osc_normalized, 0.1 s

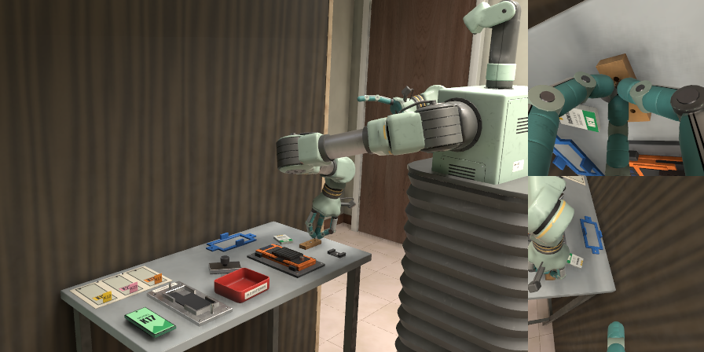R 469 -62 390, 41 85 -32, 91 -39 13, 142, tips 0 -82 147, 71 41 147, -71 41 147. L 520 109 38, 31 5 -95, -92 -22 -31, 6, tips 0 10 144, 11 -5 146, -11 -4 146. Camera -660 1285 648, 75 -61 -25, -63 -78 1

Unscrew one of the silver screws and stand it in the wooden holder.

[0.000, 0.000, 0.000, 0.000, 0.000, 0.000, -1.00, 0.000, 0.000, 0.000, 0.000, 0.000, 0.000, 0.000, 0.000, 0.000, -0.001, 0.000, 0.002, 0.000, 0.000, 0.000, 1.00, 0.000, 0.000, 0.000, 0.000, 0.000, 0.000, 0.000, 0.000, 0.000]
